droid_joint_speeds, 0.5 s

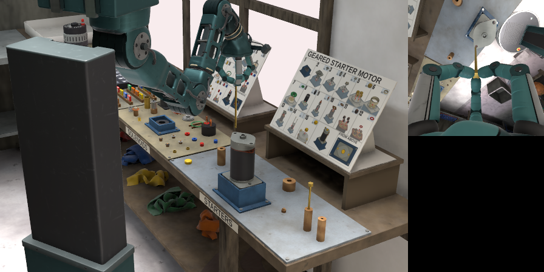R joints 0 46 103 -17 -110 -167, 581 -30 365, 0 0 -100, -91 41 0, 8, tips 0 -12 135, 11 6 136, -11 6 136. Torso joints 827. Base. Camera -958 -815 951, 79 46 -40, 50 -86 0

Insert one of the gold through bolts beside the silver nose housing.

[0.00, -0.05, -0.05, -0.01, 0.06, 0.02, 1.00, 0.000, 0.000, 0.000, 0.000, 0.000, 0.000, 0.000, 0.000, 0.000, 0.000, 0.000, 0.000, 0.000]
